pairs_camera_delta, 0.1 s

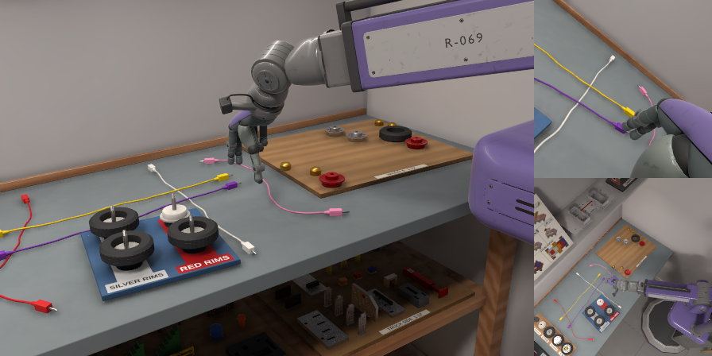R -40 -21 1018, 3 93 36, -44 -31 84, 93, tips 15 -7 122, 24 101 120, 6 102 123, -9 31 78, -18 32 70. Base. Camera 447, -3 -93 -37

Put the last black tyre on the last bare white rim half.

position x=+29 y=-18 z=+44 rotation rx=+0.7 ry=+2.9 rz=+1.2 thumb thumb_x=+0 thumb_y=+0 thumb_z=+0 index index_x=+0 index_y=+0 index_z=+0 middle middle_x=+0 middle_y=+0 middle_z=+0 ring ring_x=+0 ring_y=+0 ring_z=-1 little little_x=+0 little_y=+0 little_z=+1
